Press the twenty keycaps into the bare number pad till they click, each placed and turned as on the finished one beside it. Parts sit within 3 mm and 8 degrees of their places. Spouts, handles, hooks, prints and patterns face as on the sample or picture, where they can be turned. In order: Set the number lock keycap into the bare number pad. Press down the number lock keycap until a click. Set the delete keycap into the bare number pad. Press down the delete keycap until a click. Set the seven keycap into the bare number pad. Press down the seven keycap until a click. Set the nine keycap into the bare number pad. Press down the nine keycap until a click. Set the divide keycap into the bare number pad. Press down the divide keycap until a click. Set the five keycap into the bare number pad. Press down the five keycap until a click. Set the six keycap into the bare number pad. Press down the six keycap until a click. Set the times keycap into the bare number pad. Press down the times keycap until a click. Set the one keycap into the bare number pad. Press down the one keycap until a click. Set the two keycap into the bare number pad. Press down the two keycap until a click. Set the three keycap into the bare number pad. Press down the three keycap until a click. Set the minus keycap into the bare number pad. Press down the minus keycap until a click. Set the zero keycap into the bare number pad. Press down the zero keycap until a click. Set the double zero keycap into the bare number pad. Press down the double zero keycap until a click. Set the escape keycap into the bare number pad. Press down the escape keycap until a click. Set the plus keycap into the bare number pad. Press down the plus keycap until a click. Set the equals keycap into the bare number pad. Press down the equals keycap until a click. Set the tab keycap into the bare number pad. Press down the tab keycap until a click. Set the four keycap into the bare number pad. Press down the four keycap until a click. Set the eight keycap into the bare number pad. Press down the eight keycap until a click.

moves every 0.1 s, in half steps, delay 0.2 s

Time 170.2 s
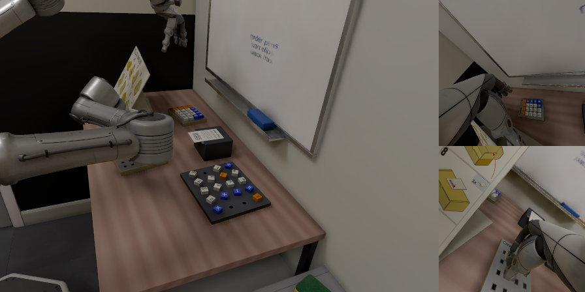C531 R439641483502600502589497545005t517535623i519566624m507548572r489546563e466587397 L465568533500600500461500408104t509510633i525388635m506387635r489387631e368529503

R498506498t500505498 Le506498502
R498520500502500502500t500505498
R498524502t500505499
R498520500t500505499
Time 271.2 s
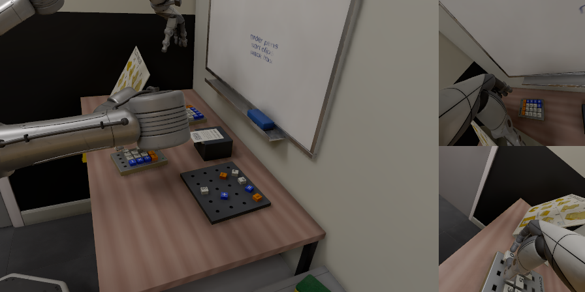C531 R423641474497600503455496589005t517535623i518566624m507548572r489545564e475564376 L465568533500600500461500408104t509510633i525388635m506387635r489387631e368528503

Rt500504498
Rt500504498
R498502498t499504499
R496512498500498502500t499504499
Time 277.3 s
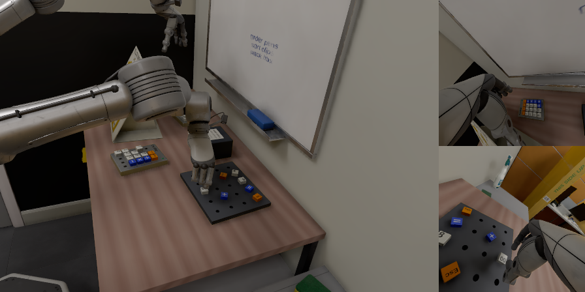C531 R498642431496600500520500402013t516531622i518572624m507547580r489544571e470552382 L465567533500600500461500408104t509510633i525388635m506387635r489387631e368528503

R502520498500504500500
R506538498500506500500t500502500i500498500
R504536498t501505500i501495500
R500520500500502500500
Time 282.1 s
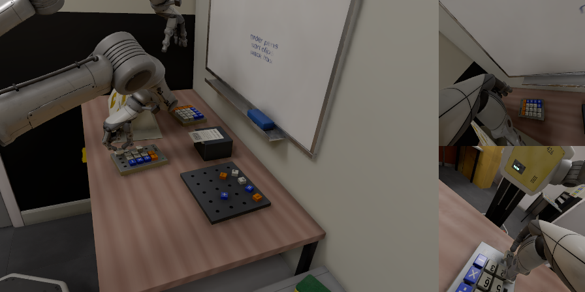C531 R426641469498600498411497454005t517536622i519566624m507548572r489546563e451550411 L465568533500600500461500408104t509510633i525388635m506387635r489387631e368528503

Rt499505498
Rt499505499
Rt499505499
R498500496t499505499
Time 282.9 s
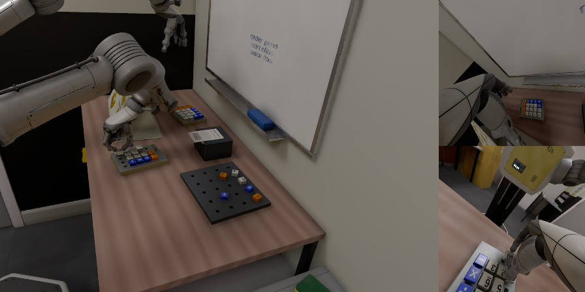C531 R426642469498600498411497454005t517536623i519566624m507548572r489546563e451551411 L465568533500600500461500408104t509510633i525388635m506387635r489387631e368528503

R500508498t499505498
R498506498t499505498
R498504498t499505498
Rt499505498
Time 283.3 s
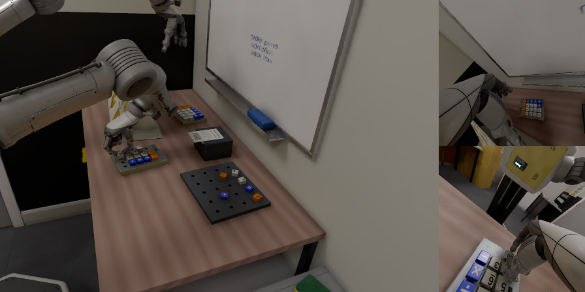C531 R426646469497600497411496454005t517536622i519566624m507548572r489546563e451554412 L465568533500600500461500408104t509510633i525388635m506387635r489387631e368528503

Rt499505499
Rt499505499
Rt499504499i500497499
Rt500501499i500499499
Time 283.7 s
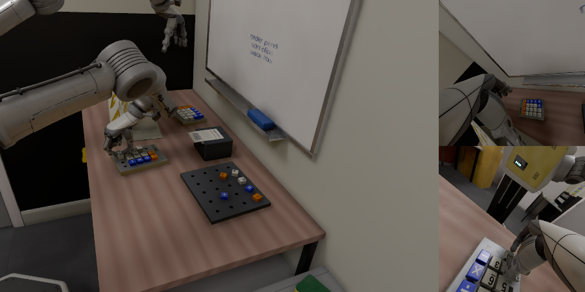C531 R426647469497600497411496454005t517536622i519566624m507548572r489546563e451555412 L465568533500600500461500408104t509510633i525388635m506387635r489387631e368528503

R500500498t500500499i500501500
Rt500499500
R498496496t500498500i500501500
R498492496t499496500i499503500m500500502r500499502
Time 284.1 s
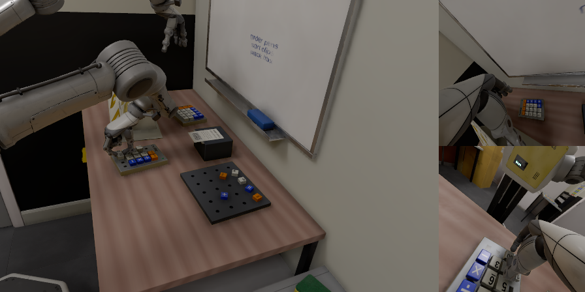C531 R426647469497600498411496454006t517536622i518567624m507548572r489546563e451555412 L465568533500600500461500408104t509510633i525388635m506387635r489387631e368528503

R500488498t499495500i499504500m500499505r500498505
R504486502504500494500m500499506r500499505
R510486507509500487500m500500505r500499505
R511492509511500481500
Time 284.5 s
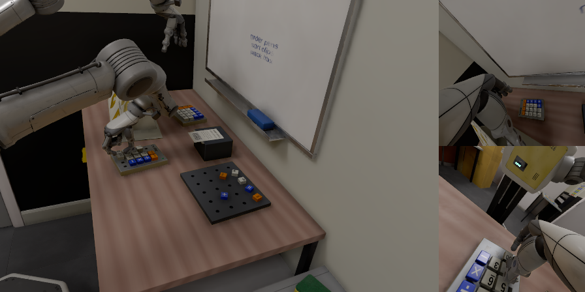C531 R426645469497600498411496454011t517531622i518570624m507547576r490544567e451554412 L465568533500600500461500408104t509510633i525388635m506387635r489387631e368528503

R511500509509500481500m500500502
R508510505507500486500r500500501
R502518500
R500526498
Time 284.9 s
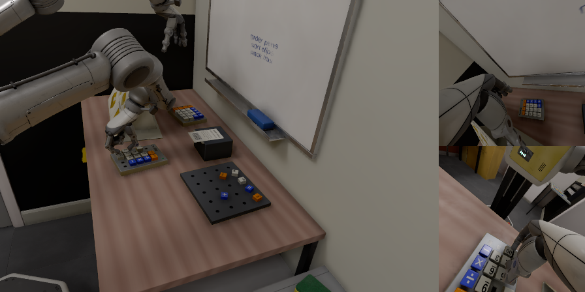C531 R429645472510599505412511455013t516530622i518571624m507547580r490543571e450549411 L465568533500600500461500408104t509510633i525388635m506387635r489387631e368528503

R500528498
R500526498i499504503
Ri499507505
Ri498508506
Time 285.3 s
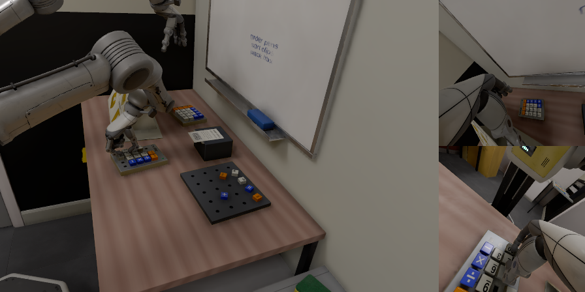C531 R429647472510599505412512455011t516530622i519566620m507547580r490543571e450550412 L465567532500600500461500408104t509510633i525388635m506387635r489387631e368528503

Rt500501501i498509507
R504516498500502498500i497510507
R506498494500506498500t500501501i497511507
R513478491502514498500i497512508
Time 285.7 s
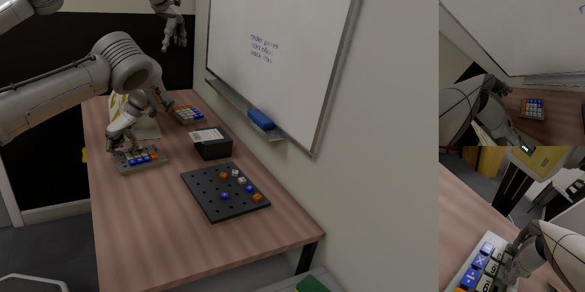C531 R429647472510599505411511455011t516530622i519566620m507547580r490543571e450551412 L465567532500600500461500408104t509510633i525388635m506387635r489387631e368528503

R530472478502542500500i498512506
R547472465502572502500
R563476458502594504500i501496498
R573482457502604504500i501493496e568490384
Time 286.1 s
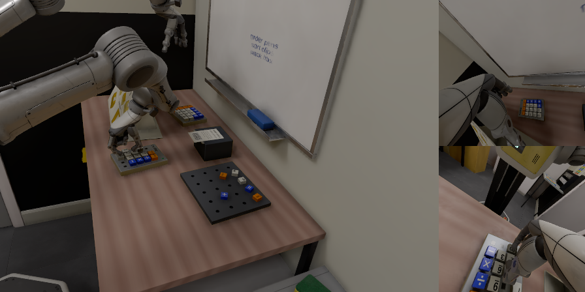C531 R434644469511599503404512475016t516530623i516579628m507547580r490543571e453547407 L465568533500600500461500408104t509510633i525388635m506387635r489387631e368528503

R577488459504608502500i501494496
R577492463504610502500
R576492467504610502500i500499500
R578492469504608502500i500499500
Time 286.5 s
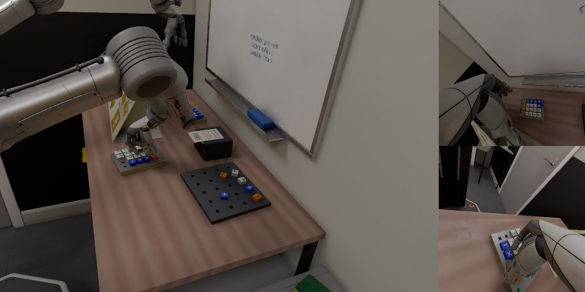C531 R449641461509600496413510548013t516531623i518572624m507547580r490543571e466542384 L465568533500600500461500408104t509510633i525388635m506387635r489387631e368528503

R578494471504608500500
R578494475504606498500
R565496482504588496500
R551496488502568496500
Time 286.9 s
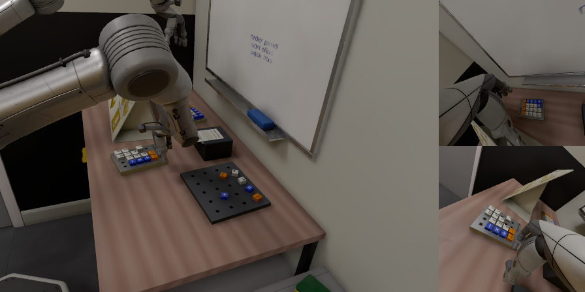C531 R465640455502600493473507596013t516530623i518572624m507547580r490543571e468535368 L465567532500600500461500408104t509510633i525388635m506387635r489387631e368528503

R541496491502558496500
R545496491502564496500e487482515
R561498490500582496500e488490521
R575502485500600496500e496504524
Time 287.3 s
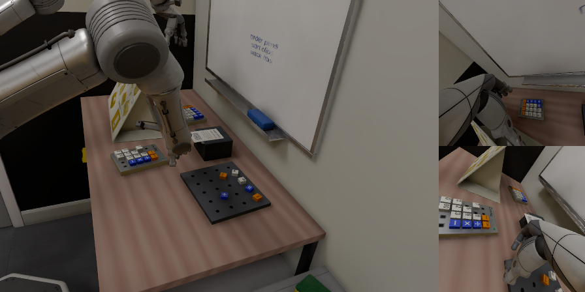C531 R476639452500600495524504597013t516530623i518572624m507547580r490543571e464527367 L465568533500600500461500408104t509510633i525388635m506387635r489387631e368528503

R581500488500606494500e506524526
R583500492498608494500e520550525
R583504494496610494500e532578528
R581506496496606494500e529588542
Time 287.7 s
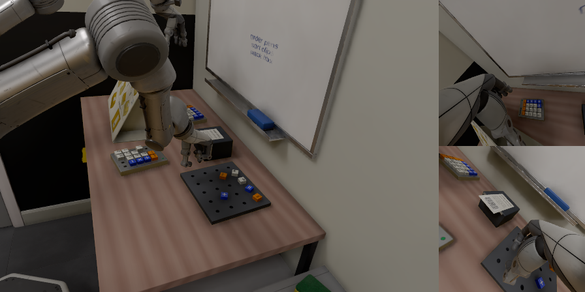C531 R492639450498600497582503557013t516530623i518572624m507547580r490543571e464527369 L465568533500600500461500408104t509510633i525388635m506387635r489387631e368528503

R572508499496596496500e512574565
R558510504498580496500e495554578
R537508509498556496500
R520506507498532496500
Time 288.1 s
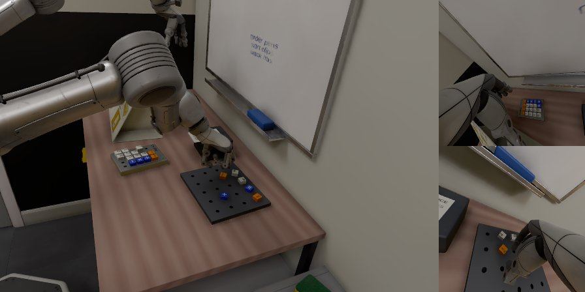C531 R509641449497600496599502487013t516530623i518572624m507547580r490543571e469542376 L465568532500600500461500408104t509510633i525388635m506387635r489387631e368528503

R508504505498514498500
hold
hold
hold
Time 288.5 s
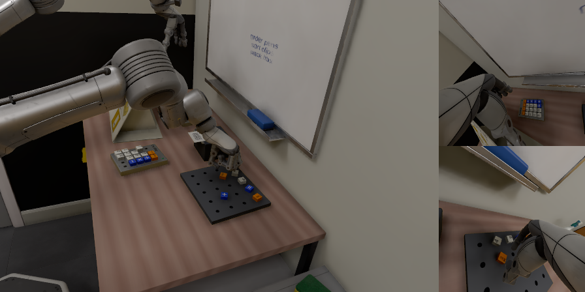C531 R513642450498600496594501466013t516530623i518572624m507547580r490543571e467547384 L465568533500600500461500408104t509510633i525388635m506387635r489387631e368528504

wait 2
R502520502500502498500
R504538504t500503500i500498500
R502538504500502500500t501506500i501495500
R500520500
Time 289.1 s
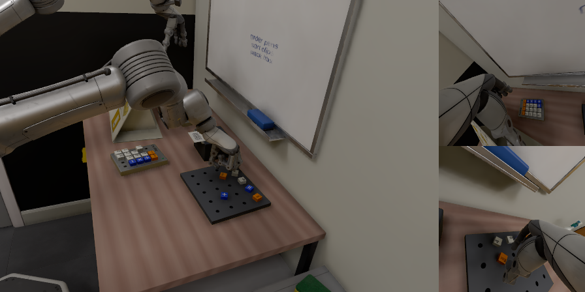C531 R514644450499600496594500466013t516530623i518572624m507547580r490543571e467548385 L465567533500600500461500408104t509510633i525388635m506387635r489387631e368528504

R498506498t501506500i501495500
Rt500501500i500495500
Ri500498500
Rt500504498i500497498m500500499r500500499
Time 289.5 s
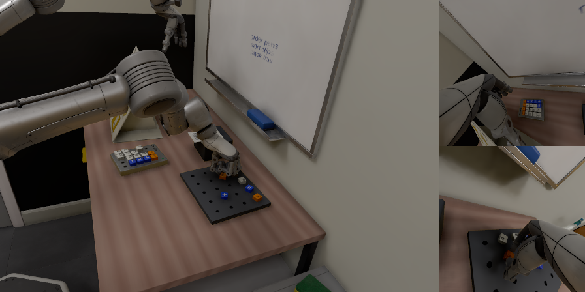C531 R514649451499600496594500465005t517535623i519567624m507547580r490543571e468552387 L465568533500600500461500408104t509510633i525388635m506387635r489387631e368528504

Rt501506498i501497498m500500497r500500497
Rm500500496
Rr500500497
R498494498m500500497r500500497
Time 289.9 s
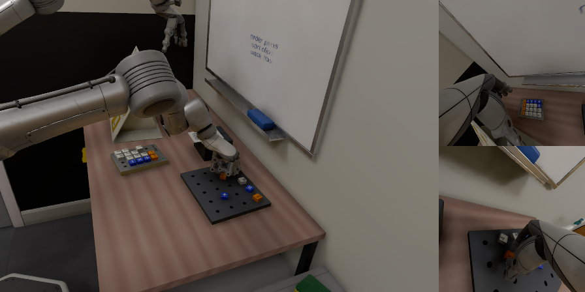C531 R514649451499600496594500465005t517535622i519566624m507547579r490543570e468552387 L465568533500600500461500408104t509510633i525388635m506387635r489387631e368528504

R498484498m500500497r500500497
R498468498
R494452502500494500500i500496498m500501498r500501498e494474496
R477448510500466500500e496460478
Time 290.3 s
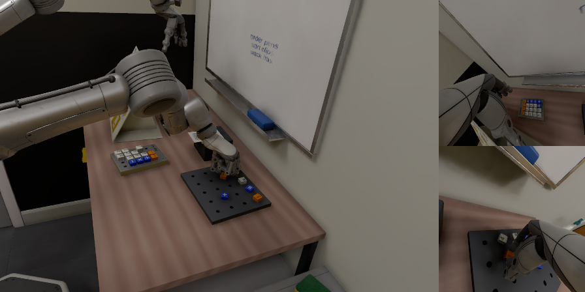C531 R514648451499600496594500465005t517536622i519567624m507547574r490544566e468552387 L465568533500600500461500408104t509510633i525388635m506387635r489387631e368528504

R458452521500434500500e503458456
R444464524502412498500e510466443
R438474528504402500500e512476439
R436486530502400502500e514492441
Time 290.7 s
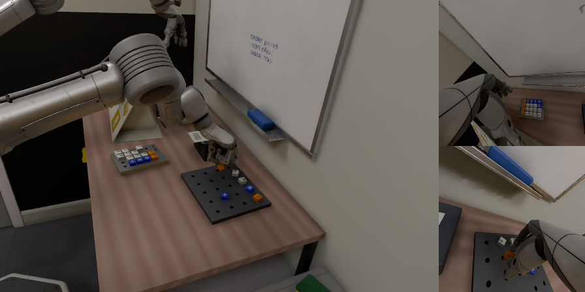C531 R510639453500600495599500488005t517536622i518567624m507548572r490544564e467543381 L465568533500600500461500408104t509510633i525388635m506387635r489387631e368528503

R438488532502400502500e516502447
R436492532504398502500e513506455
R436494530504398502500e506500472
R436496530504398502500e496490498
